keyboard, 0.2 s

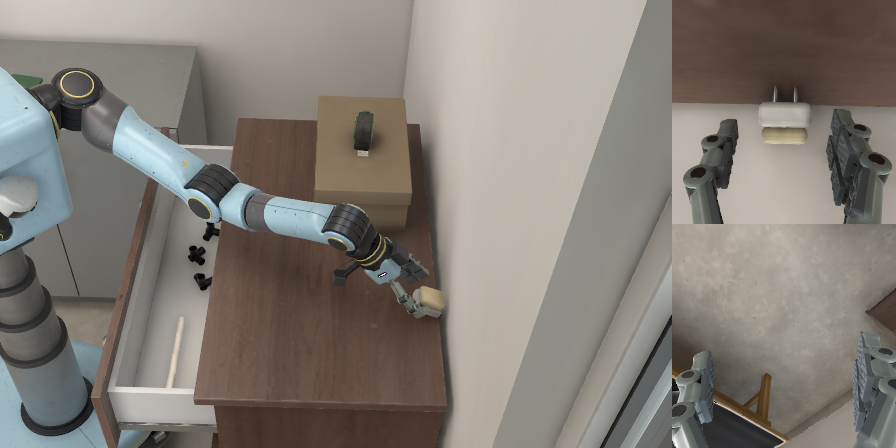R -688 1344 638, 0 100 0, 72 0 70, 104. L 199 1178 970, 64 77 -2, 4 -1 100, 74. Camera 2174, 2 71 70, 100 -3 0

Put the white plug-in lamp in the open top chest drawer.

L> d10 f12 q1
